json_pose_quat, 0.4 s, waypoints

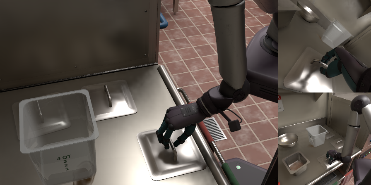R 251 356 33, 21 18 -96, 73 62 27, 16, tips 15 30 124, 24 58 126, 7 62 125, -10 40 66, -22 39 60. Camera 36 931 784, 36 -65 -68, -87 -48 0
{"arm": {"position": [0.251, 0.356, 0.033], "rotation": [0.059, 0.415, 0.899, 0.125], "gripper": 0.016, "thumb": [0.015, 0.030, 0.124], "index": [0.024, 0.058, 0.126], "middle": [0.007, 0.062, 0.125], "ring": [-0.010, 0.040, 0.066], "little": [-0.022, 0.039, 0.060]}}

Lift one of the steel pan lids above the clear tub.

{"arm": {"gripper": 0.003, "thumb": [0.015, 0.036, 0.124], "index": [0.024, 0.052, 0.125], "middle": [0.007, 0.054, 0.125], "ring": [-0.010, 0.041, 0.066], "little": [-0.021, 0.039, 0.060]}}
